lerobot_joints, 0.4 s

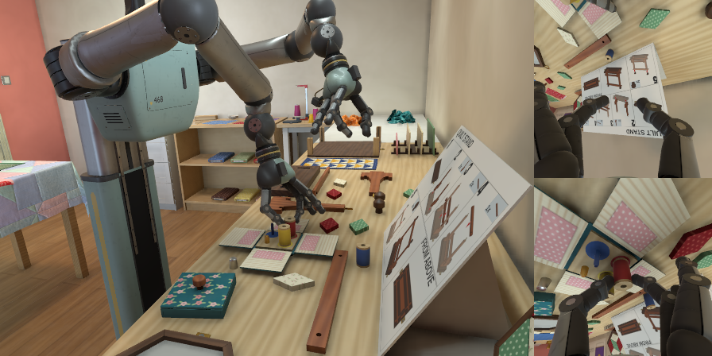R joints 106 9 -123 112 -70 -14 141, 507 -87 60, 35 -18 -92, 63 77 8, 22, tips 0 -21 145, 23 80 145, 0 19 146, -23 80 145. L joints 98 22 -82 88 -72 -6 36, 653 -17 262, 38 -36 -85, 51 85 -13, 40, tips 0 30 145, 23 -102 129, 0 -28 146, -23 -103 129. Torso joints 711. Camera 813 -830 397, -41 87 -28, 91 41 -6
{"right_j1.pos": 106.2, "right_j2.pos": 8.8, "right_j3.pos": -123.5, "right_j4.pos": 111.6, "right_j5.pos": -69.9, "right_j6.pos": -14.2, "right_j7.pos": 140.7, "right_grip.pos": 18, "right_thumb_x.pos": 0.0, "right_thumb_y.pos": -21.1, "right_thumb_z.pos": 144.7, "right_index_x.pos": 23.0, "right_index_y.pos": 80.4, "right_index_z.pos": 144.5, "right_middle_x.pos": 0.0, "right_middle_y.pos": 18.9, "right_middle_z.pos": 146.3, "right_ring_x.pos": -23.0, "right_ring_y.pos": 80.4, "right_ring_z.pos": 144.5, "left_j1.pos": 97.8, "left_j2.pos": 22.1, "left_j3.pos": -82.3, "left_j4.pos": 87.7, "left_j5.pos": -71.8, "left_j6.pos": -5.5, "left_j7.pos": 36.5, "left_grip.pos": 32, "left_thumb_x.pos": 0.0, "left_thumb_y.pos": 29.7, "left_thumb_z.pos": 144.8, "left_index_x.pos": 23.0, "left_index_y.pos": -102.4, "left_index_z.pos": 129.1, "left_middle_x.pos": 0.0, "left_middle_y.pos": -28.3, "left_middle_z.pos": 146.5, "left_ring_x.pos": -23.0, "left_ring_y.pos": -102.5, "left_ring_z.pos": 129.2, "t1.pos": 710.9}

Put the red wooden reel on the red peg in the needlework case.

{"right_j1.pos": 106.0, "right_j2.pos": 8.7, "right_j3.pos": -123.6, "right_j4.pos": 111.5, "right_j5.pos": -69.9, "right_j6.pos": -14.5, "right_j7.pos": 140.7, "right_grip.pos": 28, "right_thumb_x.pos": 0.0, "right_thumb_y.pos": -28.7, "right_thumb_z.pos": 144.4, "right_index_x.pos": 23.0, "right_index_y.pos": 93.4, "right_index_z.pos": 136.5, "right_middle_x.pos": 0.0, "right_middle_y.pos": 25.7, "right_middle_z.pos": 145.9, "right_ring_x.pos": -23.0, "right_ring_y.pos": 93.4, "right_ring_z.pos": 136.5, "left_j1.pos": 97.7, "left_j2.pos": 22.1, "left_j3.pos": -82.3, "left_j4.pos": 87.7, "left_j5.pos": -71.8, "left_j6.pos": -5.5, "left_j7.pos": 36.5, "left_grip.pos": 33, "left_thumb_x.pos": 0.0, "left_thumb_y.pos": 30.7, "left_thumb_z.pos": 144.5, "left_index_x.pos": 23.0, "left_index_y.pos": -101.7, "left_index_z.pos": 129.8, "left_middle_x.pos": 0.0, "left_middle_y.pos": -29.0, "left_middle_z.pos": 146.1, "left_ring_x.pos": -23.0, "left_ring_y.pos": -102.7, "left_ring_z.pos": 129.6, "t1.pos": 710.9}
